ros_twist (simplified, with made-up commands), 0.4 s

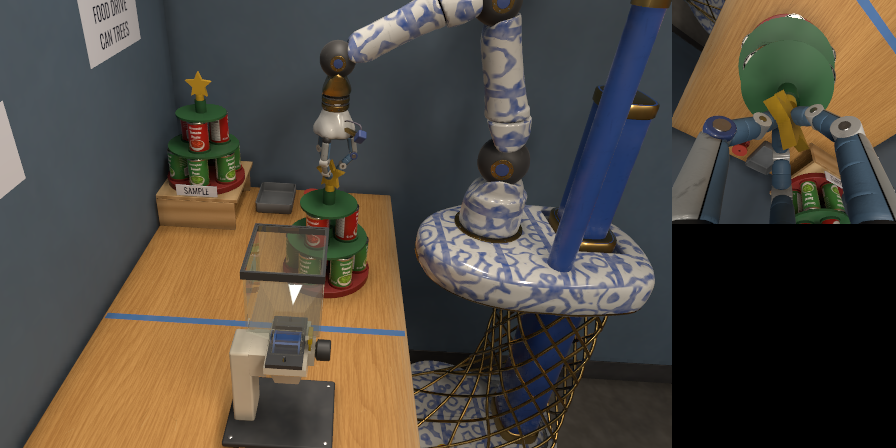R 442 -8 283, 0 -1 -100, 99 14 0, 8, tips 0 -11 144, 13 8 146, -8 1 140. Base. Camera 440 1054 797, -1 -85 -53, -100 -2 5

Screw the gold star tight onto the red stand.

twist: {linear: {x: -0.003, y: 0.002, z: 0.000}, angular: {x: 0.00, y: 0.00, z: -1.11}}
gripper: {position: 0.011}
thumb: {thumb_x: 0.000, thumb_y: 0.000, thumb_z: 0.003}
index: {index_x: -0.002, index_y: -0.004, index_z: -0.002}
middle: {middle_x: -0.003, middle_y: 0.006, middle_z: 0.003}
cmd_vel: {linear: {x: 0.000, y: 0.000}, angular: {z: 0.000}}
